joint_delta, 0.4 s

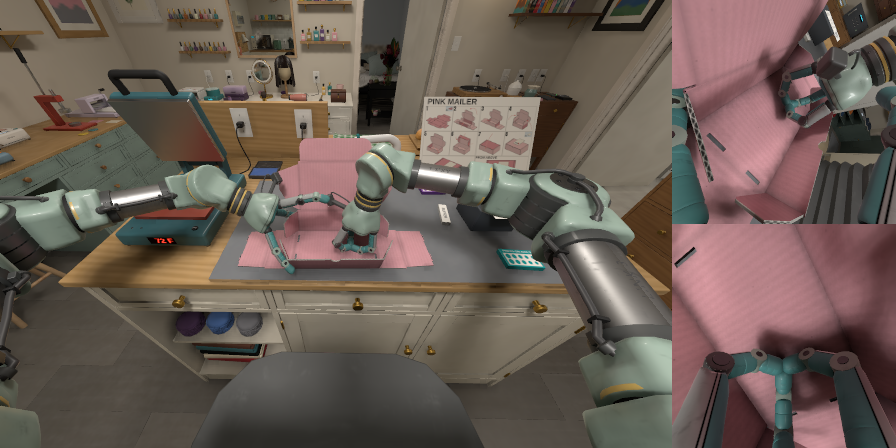R joints 92 22 -91 93 -113 95 -80, 511 -28 873, -1 20 -98, 52 -83 -17, 0, tips 0 -9 129, 7 2 131, -6 3 129. L joints 92 49 -98 101 -54 48 -77, 511 78 940, 5 -85 -53, -3 -53 85, 142, tips 0 102 132, 89 -53 134, -89 -52 134. Torso joints 268. Base. Head 1 41. Camera 108 3 1311, 75 1 -66, 2 -100 0

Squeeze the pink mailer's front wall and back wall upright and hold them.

R486503499500496488501500t500500502i499499500m501504501 L499507502504497497494500t500497501i495504503m504502503 B500500500
